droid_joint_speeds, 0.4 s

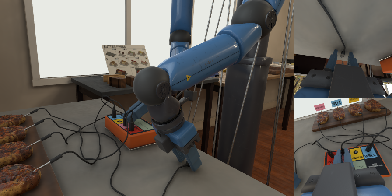R joints -46 -9 84 -61 -50 82, 464 -32 910, 85 -8 -53, -10 -100 0, 11. L joints -5 23 49 1 -102 2, 427 181 859, -51 3 -86, -5 -100 0, 36. Torso joints 845. Base. Camera 797 496 1132, -58 -77 -25, -80 60 2

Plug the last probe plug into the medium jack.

[0.00, 0.00, 0.00, 0.00, 0.00, 0.00, 0.73, 0.00, 0.00, -0.01, 0.00, 0.00, 0.00, 1.00, 0.000, 0.000, 0.000, 0.000]
